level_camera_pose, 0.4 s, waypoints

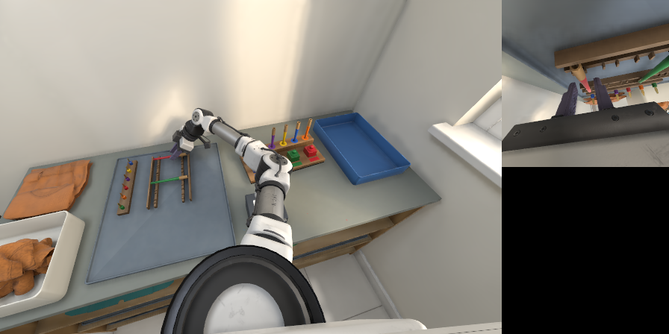R -332 606 558, -68 71 -16, 23 1 -97, 30. Base. Camera 1464, 0 78 63, 100 0 0
R417651390432571484523501403030 B500500500

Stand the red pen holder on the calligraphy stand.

R417654390432571484523501403030
